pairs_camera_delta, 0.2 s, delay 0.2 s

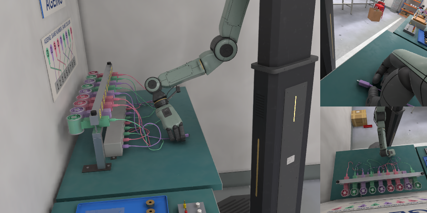R 92 141 1528, 32 83 46, 24 39 -89, 1, tips 22 42 129, 24 72 131, 8 52 89, -13 48 80. Base. Camera 713, -7 -92 -38

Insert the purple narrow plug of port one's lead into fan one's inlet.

position x=+0 y=-1 z=+3 rotation rx=+4.1 ry=-5.4 rz=-0.8 grip=-1 thumb thumb_x=+0 thumb_y=+5 thumb_z=+0 index index_x=+0 index_y=-8 index_z=+0 middle middle_x=+0 middle_y=+0 middle_z=+0 ring ring_x=+0 ring_y=+0 ring_z=+0 | base forward=+0 left=+0 turn_left=+0.0
